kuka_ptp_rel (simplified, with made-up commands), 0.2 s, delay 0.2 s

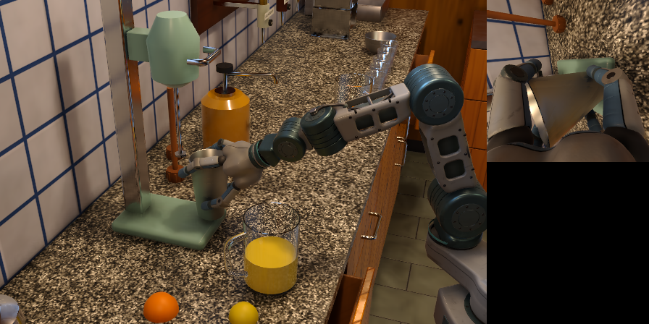R joints 82 -64 13 107 23 9 -120, 558 -448 131, 55 -58 -60, 22 80 -56, 114, tips 0 -74 160, 59 0 163, 0 59 163, -69 0 161. Torso joints 540. Camera 826 715 834, -25 -84 -48, -96 29 -1

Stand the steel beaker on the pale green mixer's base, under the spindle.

PTP_REL {A1 -2.35, A2 2.75, A3 3.28, A4 -4.42, A5 -0.22, A6 0.96, A7 -0.63}
GRIP(99.3)
